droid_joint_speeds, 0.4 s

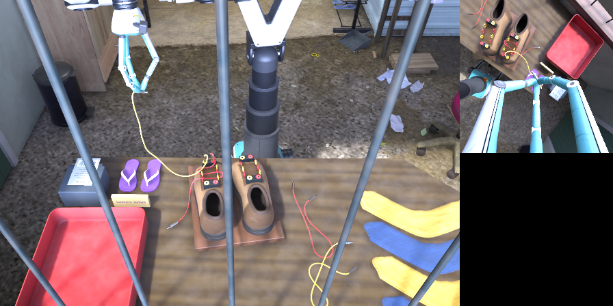R joints 110 90 -79 112 -85 104 -67, 403 -433 1185, 27 -1 -96, -1 -100 1, 1, tips 0 -5 199, 8 5 199, -5 3 199. Torso joints 399. Base. Camera 1298 -305 1835, -69 8 -72, 14 99 -2

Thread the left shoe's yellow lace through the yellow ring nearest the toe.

[-0.39, -0.17, -0.21, 0.21, -0.27, -0.18, 0.15, 1.00, 0.000, 0.000, 0.000, 0.000, 0.000, 0.000, 0.000, 0.000, 0.000, 0.000, 0.000, 0.000, 0.000]
